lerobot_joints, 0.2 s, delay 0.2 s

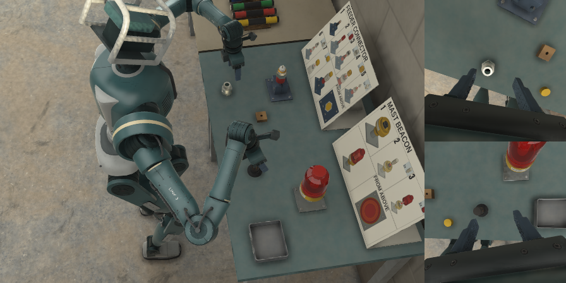R joints 56 62 -38 130 -104 102 43, 409 -256 205, 35 7 -94, 22 -98 1, 67. L joints 71 49 -67 120 -99 102 77, 399 186 140, 6 -1 -100, 18 -98 2, 70. Torso joints 415. Base. Camera 156 -1032 1564, 7 54 -84, 99 -13 -1
{"right_j1.pos": 56.2, "right_j2.pos": 61.6, "right_j3.pos": -37.6, "right_j4.pos": 129.6, "right_j5.pos": -104.4, "right_j6.pos": 102.4, "right_j7.pos": 43.0, "right_grip.pos": 61, "left_j1.pos": 71.3, "left_j2.pos": 49.1, "left_j3.pos": -66.7, "left_j4.pos": 120.4, "left_j5.pos": -99.4, "left_j6.pos": 101.9, "left_j7.pos": 77.5, "left_grip.pos": 63, "t1.pos": 415.4, "forward.pos": 0.0, "left.pos": 0.0, "turn_left.pos": 0.0}

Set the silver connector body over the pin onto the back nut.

{"right_j1.pos": 56.3, "right_j2.pos": 61.5, "right_j3.pos": -37.6, "right_j4.pos": 129.6, "right_j5.pos": -104.4, "right_j6.pos": 102.5, "right_j7.pos": 43.0, "right_grip.pos": 61, "left_j1.pos": 63.9, "left_j2.pos": 51.4, "left_j3.pos": -70.0, "left_j4.pos": 124.4, "left_j5.pos": -103.8, "left_j6.pos": 97.4, "left_j7.pos": 83.7, "left_grip.pos": 63, "t1.pos": 414.8, "forward.pos": -0.1, "left.pos": 0.0, "turn_left.pos": 0.0}
